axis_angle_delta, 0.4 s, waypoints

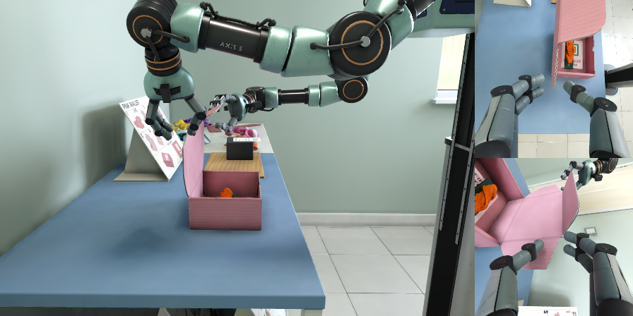R 573 -144 236, 48 86 -16, 17 9 98, 30, tips 0 -24 145, 12 23 147, -12 23 146. L 616 186 253, -2 -55 -84, -100 -3 4, 30, tips 0 24 146, 12 -23 146, -12 -23 146. Base. Camera 460 898 373, 5 -97 -24, -100 -5 0

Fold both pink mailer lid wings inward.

right position: 1.4 -1.2 0.6; rotation: -0.23 0.93 -0.28 25.3; gripper: 3.0; thumb: 0.0 0.0 0.0; index: 0.0 0.0 0.0; middle: 0.0 0.0 0.0
left position: 0.0 0.0 0.0; gripper: 3.0; thumb: 0.0 0.1 0.0; index: 0.0 0.0 0.0; middle: 0.0 0.0 0.0
base: 0.0 0.0 0.0
